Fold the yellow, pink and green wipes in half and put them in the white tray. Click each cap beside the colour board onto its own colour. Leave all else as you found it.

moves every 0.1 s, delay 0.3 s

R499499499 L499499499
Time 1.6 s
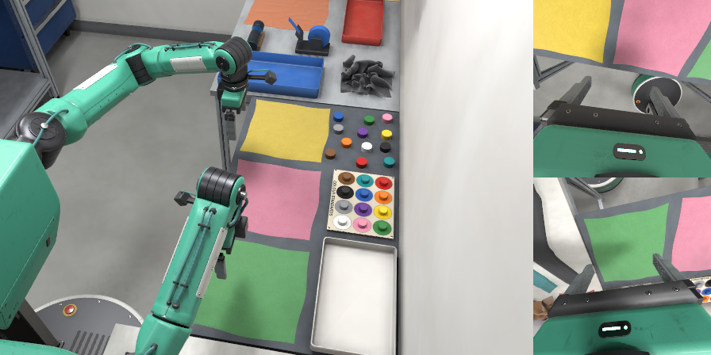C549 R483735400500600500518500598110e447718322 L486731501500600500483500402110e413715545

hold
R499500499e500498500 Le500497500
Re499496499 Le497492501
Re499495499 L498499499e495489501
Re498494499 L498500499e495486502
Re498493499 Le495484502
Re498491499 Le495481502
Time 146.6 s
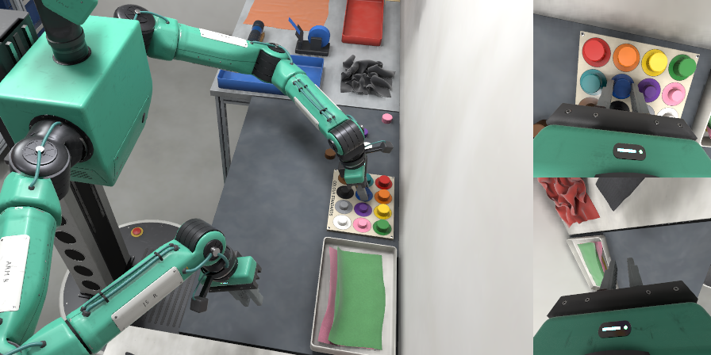C549 R498740373542591493411542516020e405692316 L575772472534594494482500402031e508721555

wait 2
L500504502
L500501502
L500499502
L500498502
L500497502
hold
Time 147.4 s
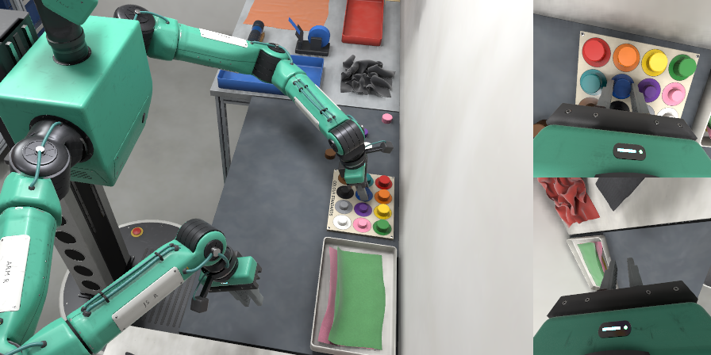C549 R498740373542591493411542516020e405692316 L575772472534594494482500402031e508721555

hold
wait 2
L500496502500499500510
hold
L499497502
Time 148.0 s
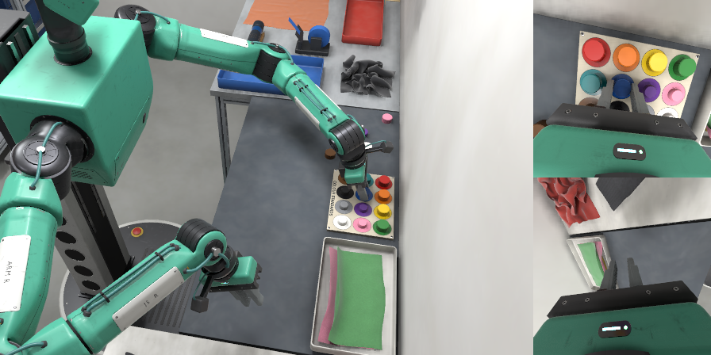C549 R498740373542591493411542516020e404692316 L575772472534594493482500402031e508721555

hold
L499499501
L500498501
L499495501
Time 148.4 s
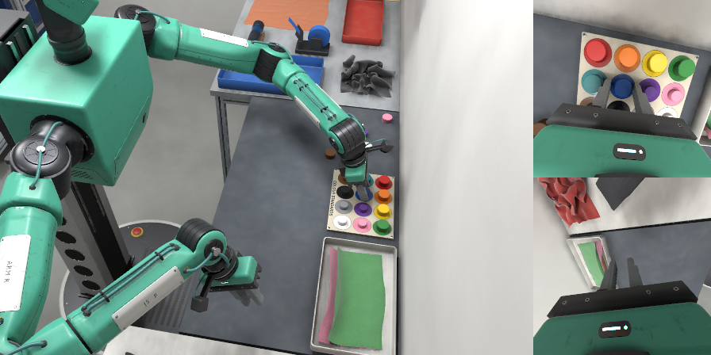C549 R498740373542591493411542516020e404692316 L575771473534594494482500402041e508721555

L499491501
L499490501
L500491502
L500492504
L500491507e502493504
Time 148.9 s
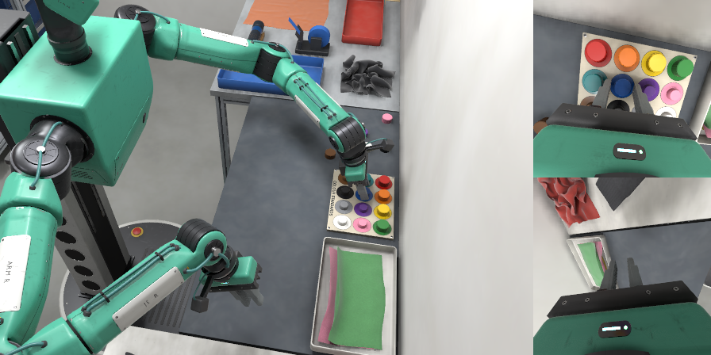C549 R498740373542591493411542516020e404692316 L575770473534594494482500402041e508720555

L499491511
L500490516
L502490522
L502491528
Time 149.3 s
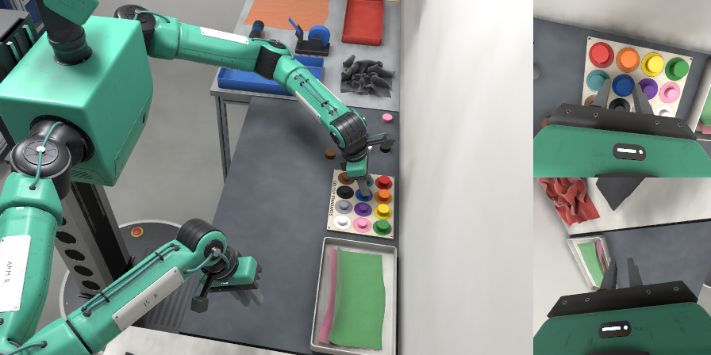C549 R498740373542591493411542516020e404692316 L575766474534594494482500402041e509718557

L502493534
L503494539
L504495543500501500503
L504497546e489494531
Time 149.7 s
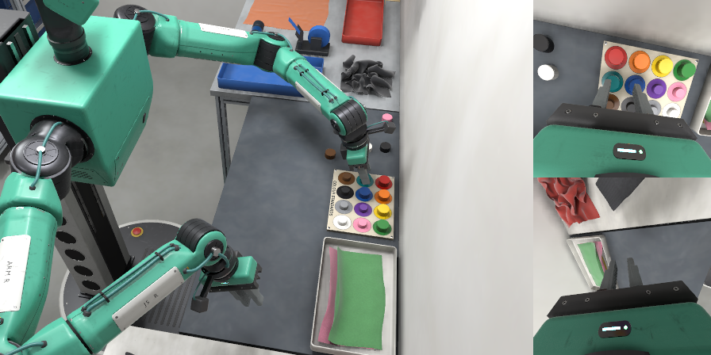C549 R498740373542591493411542516020e404692316 L576763482534594494482500402041e508716564

L504499548e488493531
L505500548
L504502547
L504504544
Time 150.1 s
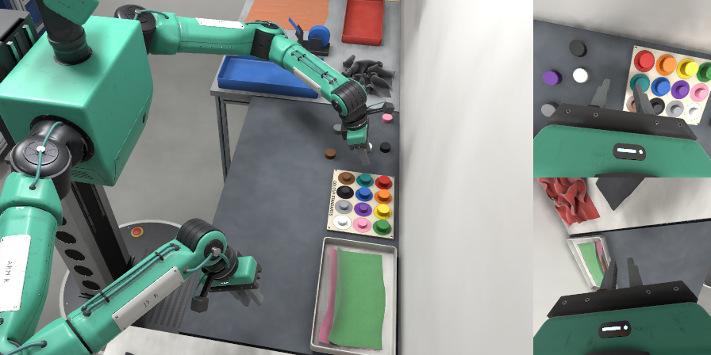C549 R498740373542591493411542516020e404692316 L578761500534594494482500402044e503715577

L503506540
L503507535
L502508530
L502509524
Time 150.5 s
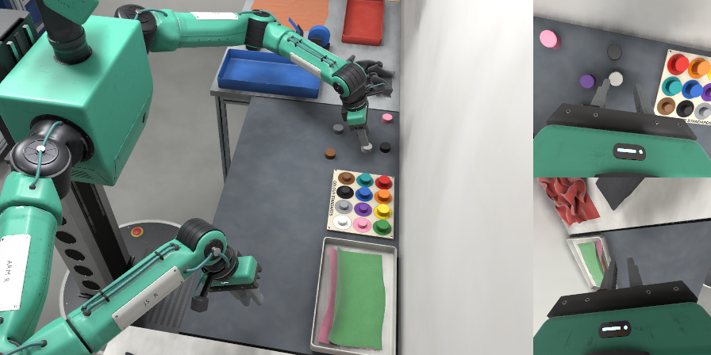C549 R498740373542591493411542516020e404692316 L580762521534594494482500402044e496713592

L501510518
L501510513
L500508508500499500503
L500507504
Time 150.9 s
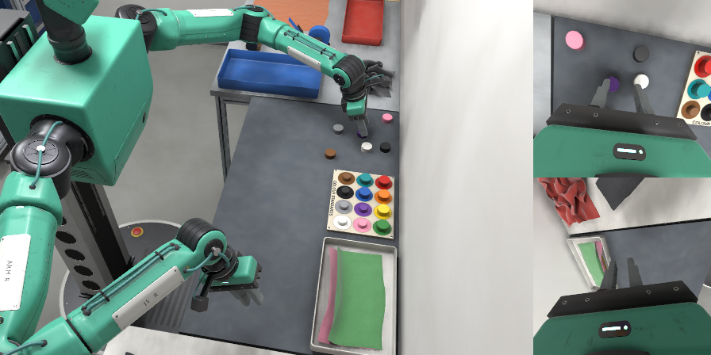C549 R498740373542591493411542516020e404692316 L581766533534594494482500402044e492714597

L499508502500500500500e501500499
L499510501
L499509501
L499507500
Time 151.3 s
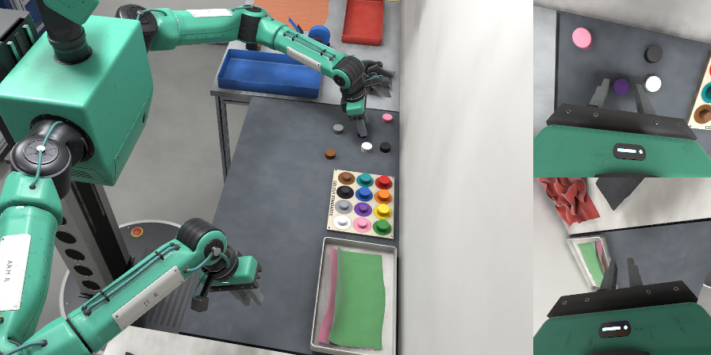C549 R498740373542591493411542516020e404692316 L582769536534594494482500402047e491714597

L499504500
L499502500
hold
hold
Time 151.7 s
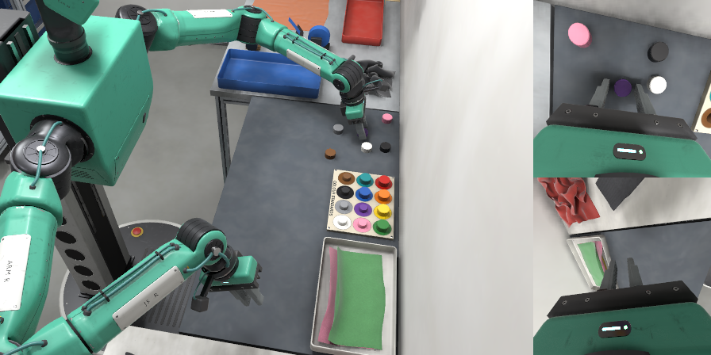C549 R498740373542591493411542516020e404692316 L582774536534594494482500402047e491715597

L499499500500500500493
hold
L499499500500500500493
hold
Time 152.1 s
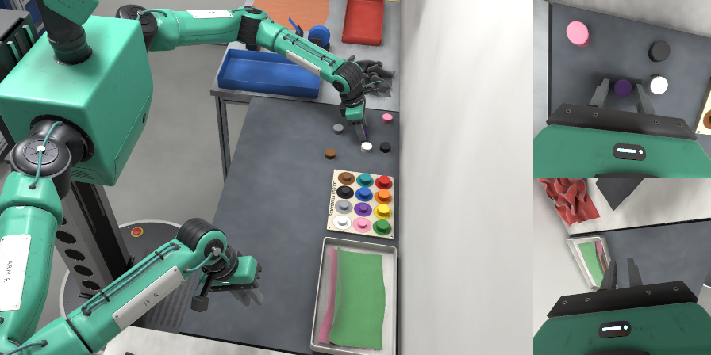C549 R498740373542591493411542516020e404692316 L582774536534594494482500402047e491715597

L500499500500500500493
hold
L499499500
hold
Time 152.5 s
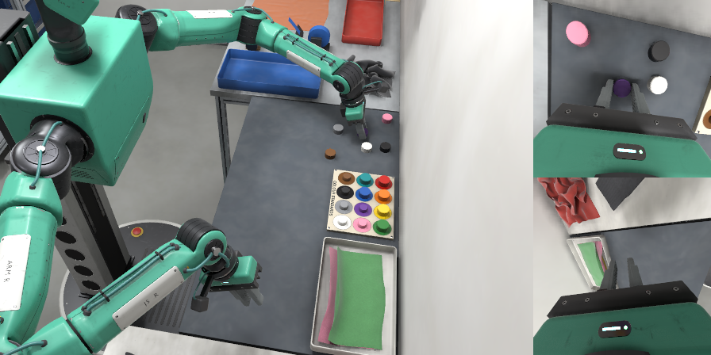C549 R498740373542591493411542516020e404692316 L582774536534594494482500402033e491715597

L499499501500500500493
L499499500500500500504
L499499500
hold
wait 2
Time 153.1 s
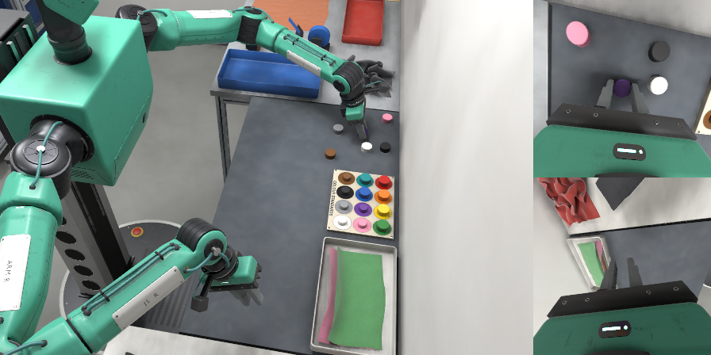C549 R498740373542591493411542516020e404692316 L582774536533594494482500402031e491715597

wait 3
L499499500
hold
hold
L499498500
L499496500
L499493500
L499491500
L499491500
L499491499
L499490496
